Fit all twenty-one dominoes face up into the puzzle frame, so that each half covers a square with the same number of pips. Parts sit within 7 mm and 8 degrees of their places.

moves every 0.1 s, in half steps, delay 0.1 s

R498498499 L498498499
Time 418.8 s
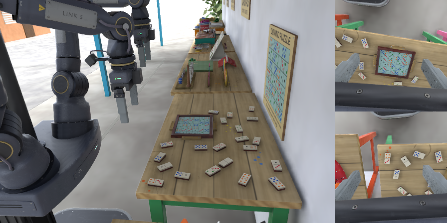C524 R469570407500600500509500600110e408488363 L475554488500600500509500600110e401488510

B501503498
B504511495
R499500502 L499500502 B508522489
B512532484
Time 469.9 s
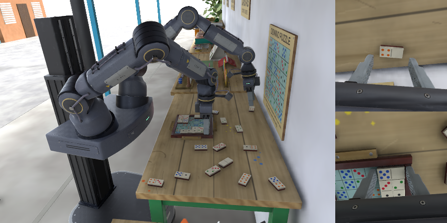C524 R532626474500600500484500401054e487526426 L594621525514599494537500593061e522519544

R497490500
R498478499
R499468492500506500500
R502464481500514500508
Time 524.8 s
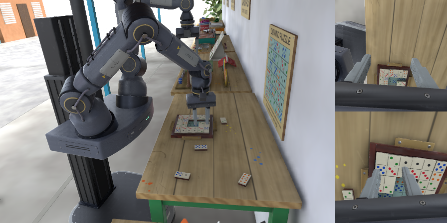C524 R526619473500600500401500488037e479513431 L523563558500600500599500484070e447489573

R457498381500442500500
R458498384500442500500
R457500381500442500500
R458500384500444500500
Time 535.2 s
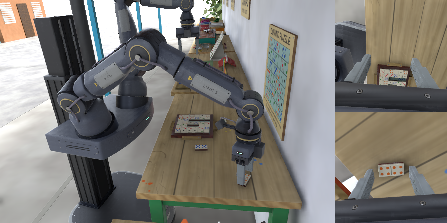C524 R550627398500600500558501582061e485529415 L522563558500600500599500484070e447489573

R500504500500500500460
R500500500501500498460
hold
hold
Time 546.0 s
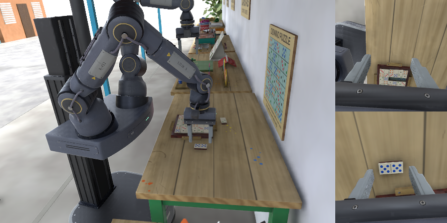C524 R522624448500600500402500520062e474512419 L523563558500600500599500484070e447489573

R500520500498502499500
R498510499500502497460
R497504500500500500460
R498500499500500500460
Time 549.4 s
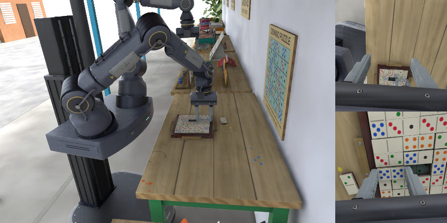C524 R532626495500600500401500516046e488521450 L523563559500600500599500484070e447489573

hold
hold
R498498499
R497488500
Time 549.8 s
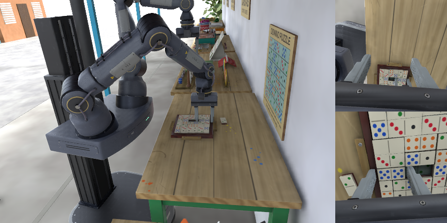C524 R533626495500600500401500516053e488522450 L523563559500600500599500484070e447489573

R500478500
R510468500500498500500
R526464503500496500484
R553474507500492500500
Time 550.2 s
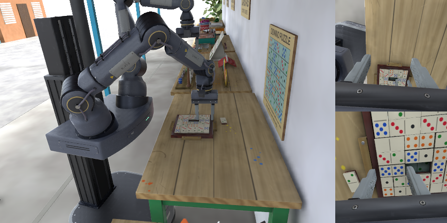C524 R534621495500600500401500515047e487520450 L522563559500600500599500484070e447489573

R575488509500488500500
R575502509500488500500
R563508507501490498500
R542510505501494498500
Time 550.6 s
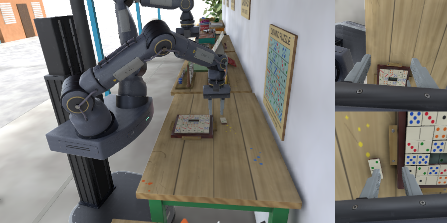C524 R549620497499600500400499508037e493531454 L523563559500600500599500484070e447489573

R526508503501496498500
hold
hold
R498498499
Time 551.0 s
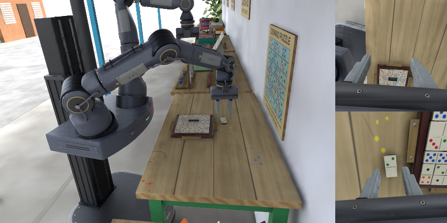C524 R554621498500600500400500505037e494534456 L523563559500600500599500484070e447489573

hold
R498500499
R498510499
R498520499
R497526500
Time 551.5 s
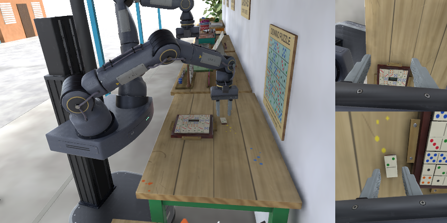C524 R554622498500600500400500505037e495535456 L522563559500600500599500484070e447489573

R497524500
R498518499
R498512499498500499463
hold
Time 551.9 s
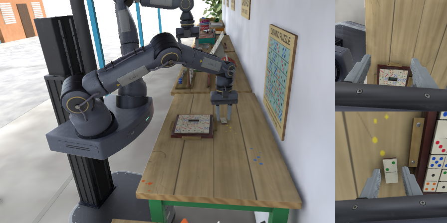C524 R554627498500600500400500505037e496537456 L523563559500600500599500484070e447489573

R498500499500500500500
hold
hold
hold
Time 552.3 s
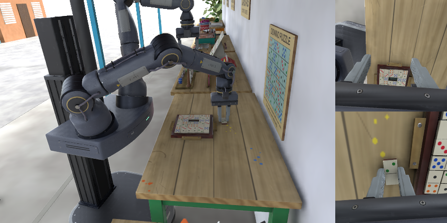C524 R554628498500600500400500505022e496538456 L523563559500600500599500484070e447489573

R498496499
R498484499
R497472500500502500500
R492464501500508500500
R484462500500518500500
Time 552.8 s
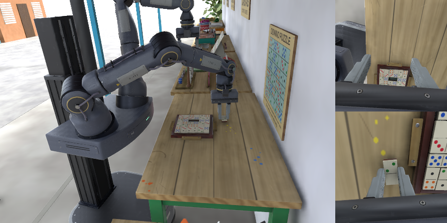C524 R554624498500600500400500508022e495535456 L523563559500600500599500484070e447489573

R473464499500536500500
R458470497500554500500
R450480498500568500500
R444492499500578500500
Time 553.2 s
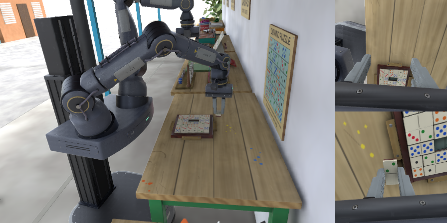C524 R546618498500600500410500543022e490525455 L522563559500600500599500484070e447489573

R440498498500582500500
R441498496500582500500
R443498498502582501500
R442498499502582501500e470464512
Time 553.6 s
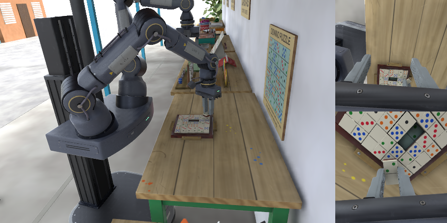C524 R536618498501600500444500583022e484517457 L523563559500600500599500484070e447489573

R446504497499576502500e473470514
R450510498499570502500
R460514499500556500500
R467514499500544500500
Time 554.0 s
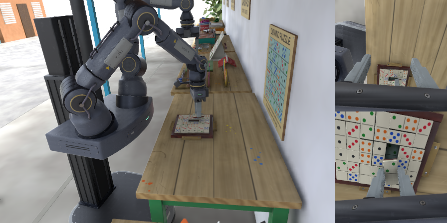C524 R525619498500600500496500600022e478510461 L523563559500600500599500484070e447489573

R478510498500530500500
R486508499500518500500
R493504499500508500500
R496500499
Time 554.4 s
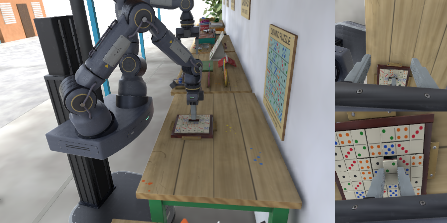C524 R521622498500600500516500599022e476509464 L523563559500600500599500484070e447489573

hold
hold
R498502499
R497506500
R497508500
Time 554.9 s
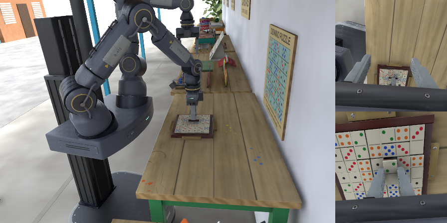C524 R520623498500600500516500599022e476509464 L523563559500600500599500484070e447489573

R497510500
R498510499
R498508499501500498510
R498502499501500498507
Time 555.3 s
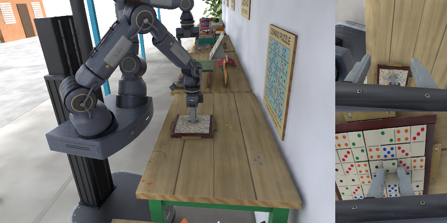C524 R520625498500600500516500599022e477510465 L523563559500600500599500484070e447489573

R498500499500500500500
R498498499
hold
R497488500
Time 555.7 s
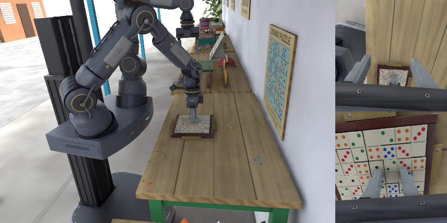C524 R520625498500600500516500599029e477510465 L523563559500600500599500484070e447489573

R496478499
R493470497
R487458494500500500540
R475430493500500500540
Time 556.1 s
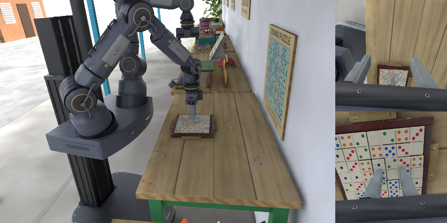C524 R520620497500600500516500599029e475508463 L523563559500600500599500484070e447489573

R464402487500500500540
R462392487500500500535
R463404488
R470420489
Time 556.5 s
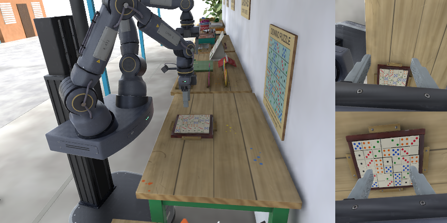C524 R513600495500600500516500599069e463498457 L522563559500600500599500484070e447489573

R476440491
R484460495
R490474497
hold
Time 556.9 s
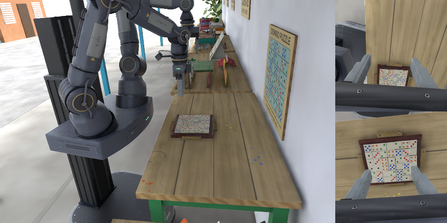C524 R508589494500600500516500599070e454492452 L523563559500600500599500484070e447489573

R497496497
hold
R498498499
hold
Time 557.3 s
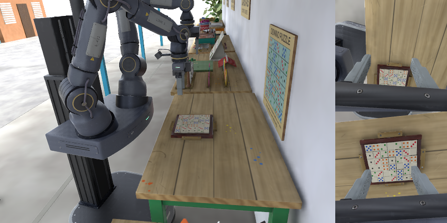C524 R508588493500600500516500599070e454492452 L523563559500600500599500484070e447489573

hold
hold
hold
hold
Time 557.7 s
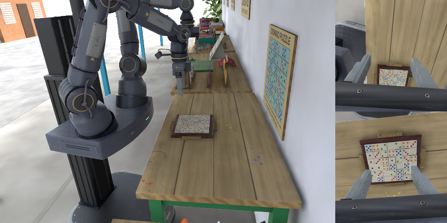C524 R508588493500600500516500599070e454492452 L523563559500600500599500484070e447489573

done
